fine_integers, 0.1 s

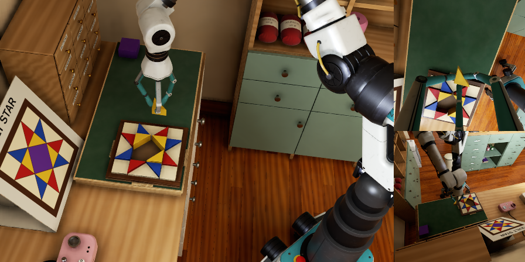R 319 -585 110, 1 0 -100, -50 87 -1, 22, tips 0 -17 199, 16 9 199, -15 8 199. Base. Camera 855 156 1165, -43 -44 -79, -77 63 6
31853,-58530,10991,-8059,30306,-96,2168,0,-1674,19881,1564,918,19919,-1477,808,19932,0,0,0

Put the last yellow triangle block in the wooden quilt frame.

36986,-55324,11541,-8061,30307,-48,727,0,-924,19666,483,296,19569,-411,295,19605,-8,15,-4
